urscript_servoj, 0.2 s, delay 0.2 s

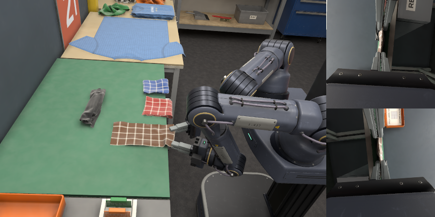R joints -49 106 -31 119 28 -105 -60, 450 -28 751, 93 37 -5, 6 0 100, 3. L joints -4 91 -10 120 -19 -113 -108, 445 55 750, 92 -38 -5, -5 0 -100, 2. Torso joints 473. Base. Camera 547 726 1443, -5 -79 -61, -100 1 7
servoj([-0.8558, 1.8466, -0.5339, 2.0762, 0.4891, -1.8276, -1.0439]) # right
rq_move(249) # right
servoj([-0.0756, 1.5892, -0.1724, 2.1021, -0.3292, -1.9695, -1.8852]) # left
rq_move(250) # left
set_torso([0.473])
set_base([0.000, 0.000, 0.0000])

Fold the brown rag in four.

servoj([-0.8930, 1.7026, -0.5593, 2.2067, 0.3408, -1.6691, -0.9824]) # right
rq_move(255) # right
servoj([-0.0915, 1.4360, -0.1248, 2.2431, -0.2656, -1.7700, -1.8293]) # left
rq_move(254) # left
